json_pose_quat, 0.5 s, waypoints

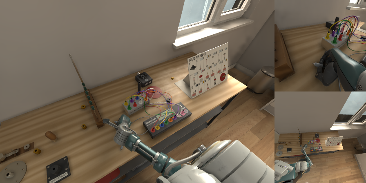R 502 -123 3, 41 28 -86, 57 -82 0, 2, tips 18 34 106, 19 57 108, 7 45 63, -10 42 56, -22 42 51. Base. Camera 119 -42 741, 57 -33 -76, -51 -86 0
{"arm": {"position": [0.502, -0.123, 0.003], "rotation": [0.076, -0.921, -0.290, -0.248], "gripper": 0.002, "thumb": [0.018, 0.034, 0.106], "index": [0.019, 0.057, 0.108], "middle": [0.007, 0.045, 0.063], "ring": [-0.010, 0.042, 0.056], "little": [-0.022, 0.042, 0.051]}, "base": [0.000, 0.000, 0.000]}

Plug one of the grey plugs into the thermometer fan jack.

{"arm": {"position": [0.482, -0.154, 0.080], "rotation": [0.068, -0.913, -0.353, -0.195], "gripper": 0.000, "thumb": [0.019, 0.041, 0.103], "index": [0.020, 0.050, 0.104], "ring": [-0.010, 0.044, 0.055], "little": [-0.021, 0.041, 0.051]}}
